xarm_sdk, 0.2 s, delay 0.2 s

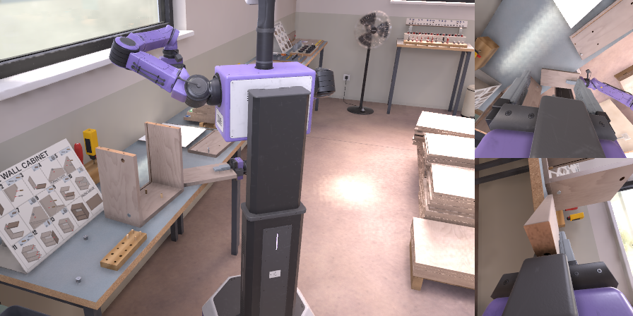R 264 131 809, -11 99 0, 0 0 100, 22. L 458 283 1173, 1 -1 -100, 7 -100 1, 89. Base. Camera -1383 510 1663, 87 -25 -42, -27 -96 1
right.set_servo_cartesian([264.2, 131.5, 808.9, 90.0, -0.2, -173.9])
right.set_gripper_position(201)
left.set_servo_cartesian([458.3, 282.7, 1172.9, 179.6, -0.3, 3.9])
left.set_gripper_position(807)
base.move(0.0, 0.0, 0.0)

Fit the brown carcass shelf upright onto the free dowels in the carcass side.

right.set_servo_cartesian([265.3, 126.6, 833.7, 90.0, -0.1, -174.0])
right.set_gripper_position(3)
left.set_servo_cartesian([458.6, 282.9, 1172.7, 179.6, -0.2, 3.9])
